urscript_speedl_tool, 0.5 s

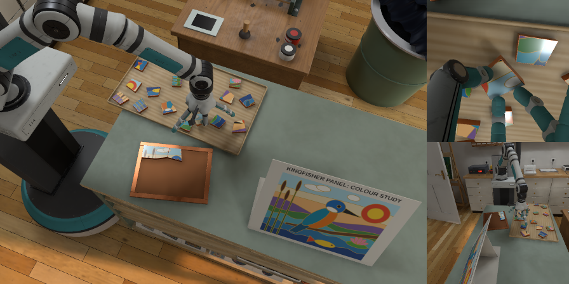R -1 1052 614, 0 100 1, -32 -1 95, 35, tips 0 -23 147, 112 -36 129, 16 24 148, -14 21 149, -112 -36 129. Base. Camera 1113, 4 90 43, 100 -4 0

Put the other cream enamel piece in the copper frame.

speedl(in_tool([0.126, -0.194, 0.009, 0.00, -0.01, 0.47]), a=5)
rq_move(222)
set_thumb([0.000, 0.000, 0.000])
set_index([0.000, 0.000, 0.000])
set_middle([0.000, 0.000, 0.000])
set_ring([0.000, 0.000, 0.000])
set_little([0.000, 0.000, 0.000])
set_base([0.000, 0.000, 0.000])
